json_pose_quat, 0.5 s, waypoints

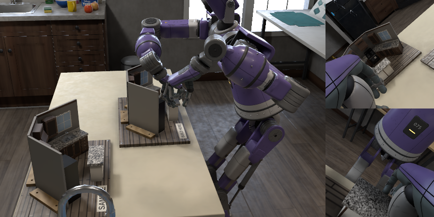R 301 0 93, 2 -1 -100, -100 0 -2, 33, tips 16 14 110, 15 79 109, 6 45 64, -10 42 58. L 345 430 287, 0 0 -100, -98 17 0, 21, tips 14 -29 124, 24 -65 125, 7 -65 126, -10 -40 66. Base. Camera 540 1555 831, -11 -89 -44, -99 12 1
{"right": {"position": [0.301, 0.000, 0.093], "rotation": [0.001, -0.708, 0.706, -0.012], "gripper": 0.033, "thumb": [0.016, 0.014, 0.110], "index": [0.015, 0.079, 0.109], "middle": [0.006, 0.045, 0.064], "ring": [-0.010, 0.042, 0.058]}, "left": {"position": [0.345, 0.430, 0.287], "rotation": [0.000, -0.643, 0.766, 0.001], "gripper": 0.021, "thumb": [0.014, -0.029, 0.124], "index": [0.024, -0.065, 0.125], "middle": [0.007, -0.065, 0.126], "ring": [-0.010, -0.040, 0.066]}, "base": [0.000, 0.000, 0.000]}

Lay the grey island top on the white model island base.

{"right": {"position": [0.301, 0.000, 0.083], "gripper": 0.018, "thumb": [0.015, 0.017, 0.110], "index": [0.016, 0.075, 0.109], "ring": [-0.010, 0.042, 0.057]}, "left": {"thumb": [0.015, -0.028, 0.124], "ring": [-0.010, -0.040, 0.065]}}
